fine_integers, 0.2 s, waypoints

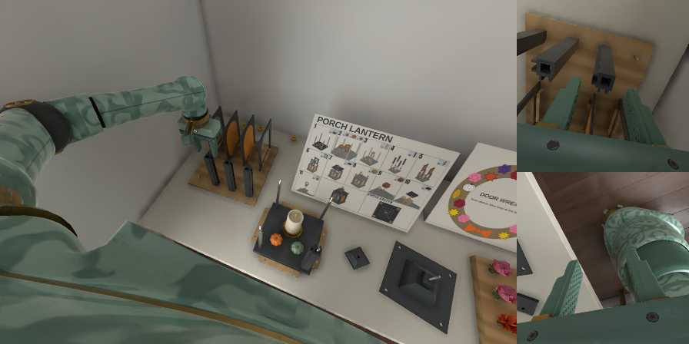R 123 -313 160, 1 -1 -100, -99 12 -1, 48. L 449 364 211, 0 -1 -100, -6 100 -1, 48. Base. Head 24 55. Camera 92 29 756, 52 23 -82, 40 -92 0
12285,-31291,15958,-20788,23524,-163,4816,44936,36409,21107,927,-31375,205,4766,0,0,0,4127,9644

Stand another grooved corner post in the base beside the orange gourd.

12275,-31290,15960,-20787,23523,-164,4816,44907,36302,17641,927,-31338,170,4766,-8,25,0,4133,9625
